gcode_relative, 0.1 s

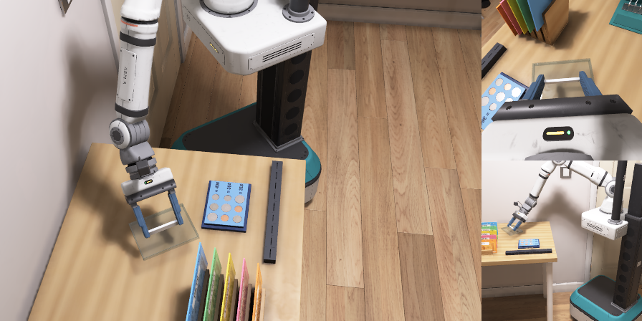R 521 507 74, 6 73 -68, 100 -8 1, 69. Base. Camera 699 1153 1123, -32 -54 -78, -86 51 0

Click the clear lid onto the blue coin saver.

G91 G1 X-14.0 Y-1.9 Z1.8 A0.0 B0.2 C3.9 S59.4
